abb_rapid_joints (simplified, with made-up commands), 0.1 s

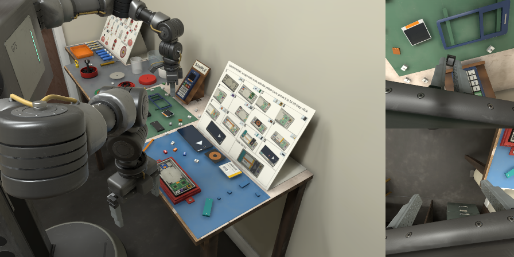R joints 110 51 -121 131 -70 0 -146, 400 -329 179, 0 0 -100, 73 68 0, 110. L joints 86 43 -106 85 -72 -5 130, 546 382 73, 1 6 -100, 4 100 6, 14. Torso joints 785. Base. Camera 457 -862 797, 11 80 -60, 99 -14 0
T_ROB_R: MoveAbsJ [109.9,50.7,-120.6,130.9,-70.5,0.0,-146.4], v10, fine, tool0;
T_ROB_R: g_MoveTo 110.0;
T_ROB_L: MoveAbsJ [85.6,42.8,-106.4,85.2,-72.3,-4.6,130.3], v10, fine, tool0;
T_ROB_L: g_MoveTo 14.4;
Set_torso [784.8];
Set_base [0.0,0.0,0.0];

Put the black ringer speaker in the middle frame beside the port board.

T_ROB_L: MoveAbsJ [87.0,36.9,-108.9,90.7,-72.3,-6.1,132.0], v400, fine, tool0;
T_ROB_L: g_MoveTo 11.9;
